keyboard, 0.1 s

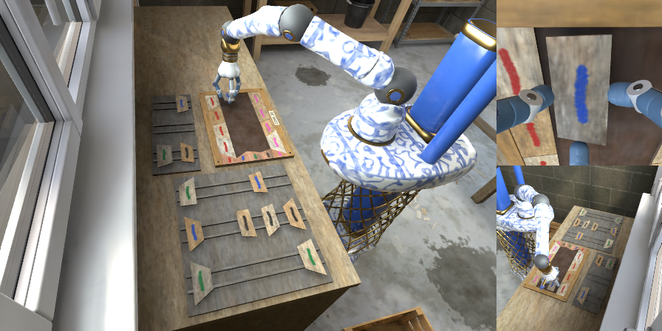R -13 743 1016, 1 98 -21, 96 -7 -28, 55, tips 0 -31 147, 30 17 146, -35 21 146. Base. Camera 781, 7 76 65, 100 -10 0

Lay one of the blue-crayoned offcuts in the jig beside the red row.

> a3 f3 s2 x4
